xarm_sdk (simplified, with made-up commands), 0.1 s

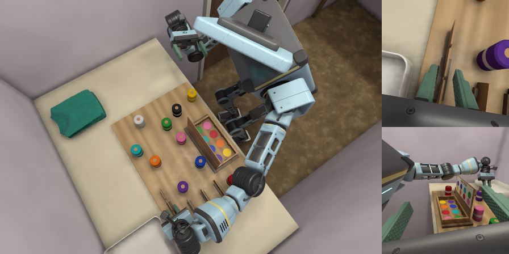R 372 -61 243, -12 99 2, 95 11 28, 110. L 625 507 67, 16 -52 -84, -95 -30 0, 26. Base. Camera 563 514 1051, -11 -32 -94, -96 28 1
right.set_servo_cartesian([371.6, -60.9, 242.7, 85.0, -73.5, -168.4])
right.set_gripper_position(850)
left.set_servo_cartesian([625.4, 507.2, 67.0, 179.9, -32.9, -72.3])
left.set_gripper_position(202)
base.move(0.0, 0.0, 0.0)

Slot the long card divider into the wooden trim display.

right.set_servo_cartesian([371.4, -61.0, 242.9, 85.0, -73.5, -168.4])
left.set_servo_cartesian([625.4, 507.1, 57.2, 180.3, -32.6, -72.5])
base.move(-0.1, -0.2, 0.0)
